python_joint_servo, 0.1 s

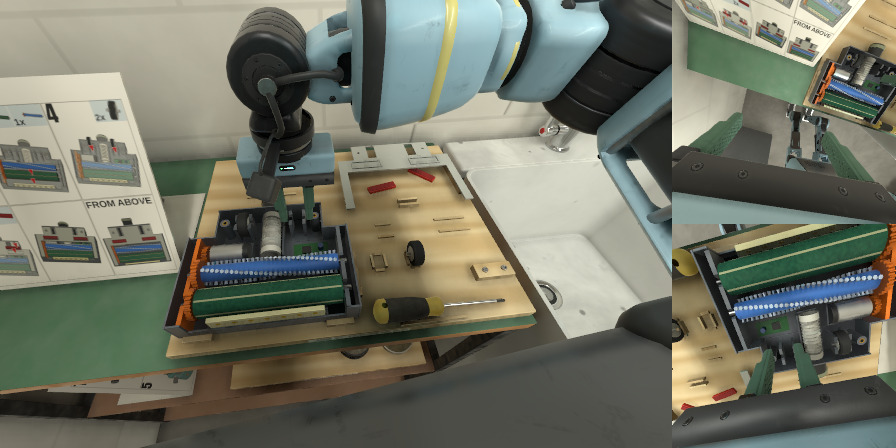R joints 133 16 -95 97 -78 86 -94, 470 -11 105, 1 1 -100, 9 100 2, 28. L joints 162 58 -89 115 128 -113 65, 358 278 311, 0 0 -100, 0 -100 0, 110. Torso joints 376. Base. Head -12 52. Camera 199 -16 411, 60 -13 -79, -21 -98 0
right.servo_j([2.319, 0.272, -1.658, 1.700, -1.359, 1.503, -1.640])
right.gripper.move(0.028)
left.servo_j([2.822, 1.012, -1.549, 1.999, 2.237, -1.966, 1.131])
left.gripper.move(0.110)
torso.move(0.376)
base.move(0.000, 0.000, 0.000)
head.move(-0.210, 0.907)

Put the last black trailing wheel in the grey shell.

right.servo_j([2.336, 0.431, -1.670, 1.878, -1.354, 1.498, -1.623])
left.servo_j([2.819, 1.012, -1.551, 2.002, 2.235, -1.964, 1.131])
torso.move(0.377)
